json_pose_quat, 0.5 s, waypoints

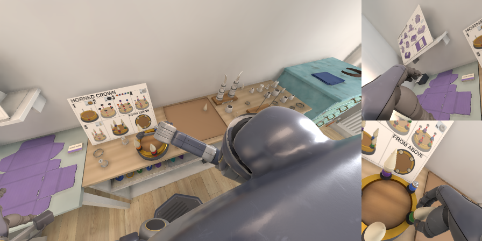R 430 -181 110, 0 0 -100, 90 -44 0, 21, tips 14 28 124, 23 64 125, 6 63 125, -10 43 56, -22 41 51. L 400 329 264, 54 17 -83, -79 -24 -56, 96, tips 15 12 123, 21 -106 124, 4 -106 125, -13 -107 122, -28 -104 102. Base. Head -37 52. Camera 92 -46 697, 50 -37 -78, -60 -80 0
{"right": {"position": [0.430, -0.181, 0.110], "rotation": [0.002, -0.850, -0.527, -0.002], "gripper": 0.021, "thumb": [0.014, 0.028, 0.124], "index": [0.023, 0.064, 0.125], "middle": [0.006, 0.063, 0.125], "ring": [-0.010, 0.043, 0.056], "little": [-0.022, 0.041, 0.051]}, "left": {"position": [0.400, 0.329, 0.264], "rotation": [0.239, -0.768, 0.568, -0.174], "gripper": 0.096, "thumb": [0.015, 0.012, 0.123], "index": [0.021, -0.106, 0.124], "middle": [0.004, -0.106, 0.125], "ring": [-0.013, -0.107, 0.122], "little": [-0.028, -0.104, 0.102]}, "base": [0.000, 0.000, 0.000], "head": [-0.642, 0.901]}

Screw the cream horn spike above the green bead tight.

{"right": {"position": [0.430, -0.180, 0.111], "rotation": [0.002, -0.864, -0.503, -0.002], "gripper": 0.030, "thumb": [0.015, 0.024, 0.124], "index": [0.024, 0.068, 0.125], "middle": [0.006, 0.068, 0.126], "little": [-0.021, 0.040, 0.052]}}
